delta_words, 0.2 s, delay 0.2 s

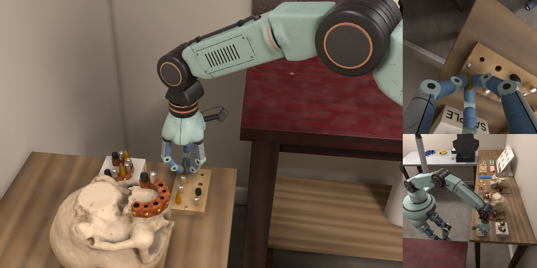R -36 706 821, 0 100 0, -13 0 -99, 6, tips 0 -11 146, 10 5 146, -10 5 146. Camera 742, 0 60 80, 100 0 0

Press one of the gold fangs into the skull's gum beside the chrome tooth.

R up 33 near 1 close 6t500510495i487494492m513493492
